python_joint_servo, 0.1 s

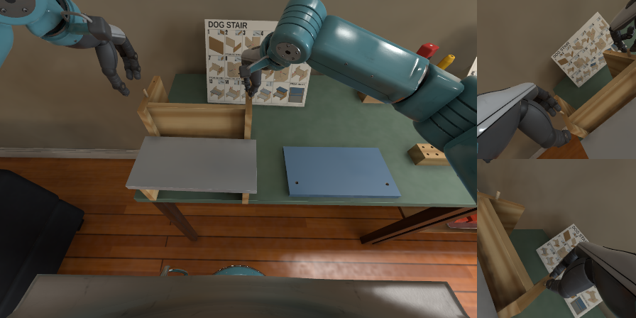R joints 83 22 -72 96 48 -75 49, 569 -22 1050, 9 5 -100, 93 37 10, 0, tips 16 36 124, 16 55 126, 7 45 65. L joints 73 48 -41 119 56 -103 50, 496 240 1122, 1 0 -100, -100 1 -1, 40, tips 14 -19 124, 21 -74 126, 4 -74 125. Torso joints 327. Base. Camera 132 1 1371, 56 1 -83, 2 -100 0
right.servo_j([1.454, 0.391, -1.252, 1.675, 0.835, -1.305, 0.859])
right.gripper.move(0.000)
right.move_thumb(0.016, 0.036, 0.124)
right.move_index(0.016, 0.055, 0.126)
right.move_middle(0.007, 0.045, 0.065)
left.servo_j([1.269, 0.836, -0.720, 2.084, 0.983, -1.803, 0.876])
left.gripper.move(0.040)
left.move_thumb(0.014, -0.019, 0.124)
left.move_index(0.021, -0.074, 0.126)
left.move_middle(0.004, -0.074, 0.125)
torso.move(0.327)
base.move(0.000, 0.000, 0.000)

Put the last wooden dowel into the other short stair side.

right.servo_j([1.448, 0.391, -1.254, 1.675, 0.829, -1.301, 0.861])
right.move_thumb(0.016, 0.042, 0.122)
right.move_index(0.017, 0.048, 0.124)
left.move_thumb(0.014, -0.018, 0.124)
left.move_index(0.022, -0.075, 0.126)
left.move_middle(0.004, -0.074, 0.126)
